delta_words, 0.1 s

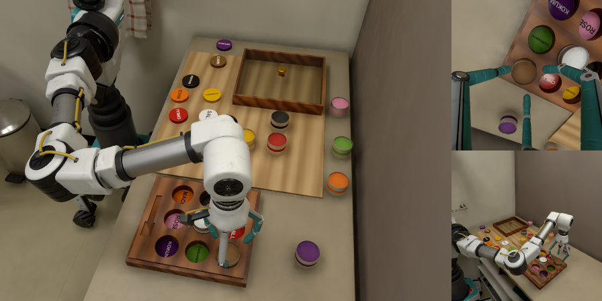R 3 788 371, 1 100 1, 20 -2 98, 67, tips 0 -40 199, 34 19 199, -34 20 199. Base. Camera 870, 0 78 63, 100 1 0

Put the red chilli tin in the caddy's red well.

R right 22 up 15 away 55 cw 2 open 1t500500500i500500500m500500500 B500500500
